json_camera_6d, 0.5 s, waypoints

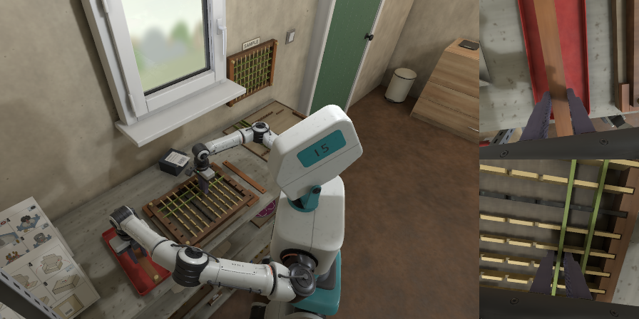R -177 152 1419, -3 72 70, -70 -51 50, 18. L -384 373 1092, -3 72 69, 71 -48 52, 29. Base. Camera 1147, 2 -72 -69
{"right": {"position": [-0.177, 0.152, 1.419], "rotation": [-0.709, 0.477, -0.519, -0.704, -0.507, 0.497], "gripper": 0.018}, "left": {"position": [-0.384, 0.373, 1.092], "rotation": [-0.707, -0.503, 0.496, 0.706, -0.476, 0.524], "gripper": 0.029}, "base": [0.000, 0.000, 0.000]}

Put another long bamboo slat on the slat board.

{"right": {"position": [-0.177, 0.152, 1.419], "rotation": [-0.709, 0.477, -0.519, -0.704, -0.507, 0.496], "gripper": 0.000}, "left": {"position": [-0.384, 0.373, 1.092], "rotation": [-0.707, -0.507, 0.494, 0.707, -0.475, 0.525], "gripper": 0.000}, "base": [0.000, 0.000, 0.000]}
